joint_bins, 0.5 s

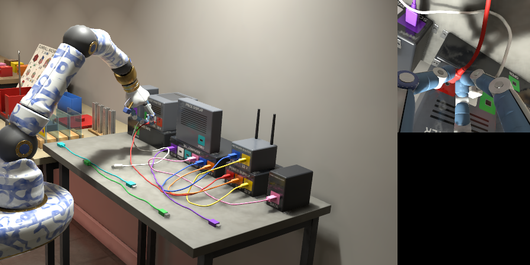R joints -3 32 33 89 -44 44 -38, 628 225 118, 49 2 -87, -6 100 -1, 4, tips 0 -20 144, 2 2 145, -7 1 146. Torso joints 414. Base. Camera -424 -1419 653, 59 75 -28, 80 -60 6

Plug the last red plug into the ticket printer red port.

128 136 129 116 130 133 120 54 128 128 128 128 128 128 128 128 128 128 128 128 128
